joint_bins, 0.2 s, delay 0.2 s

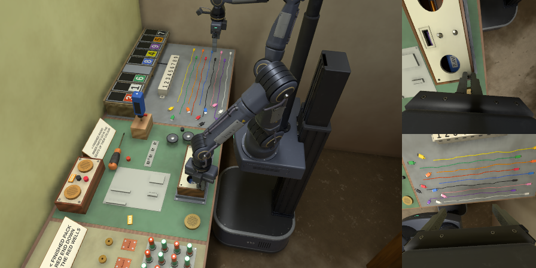R joints 21 -8 17 106 -18 81 -1, 323 -306 1093, 0 0 -100, 0 -100 0, 110. L joints 36 4 -1 125 -24 42 -124, 274 402 901, 0 0 -100, -97 24 0, 8. Torso joints 495. Base. Camera 177 1069 1890, 10 -68 -72, -99 -17 2

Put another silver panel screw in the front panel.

128 128 128 128 128 128 128 255 128 128 128 128 128 128 128 46 128 128 128 128
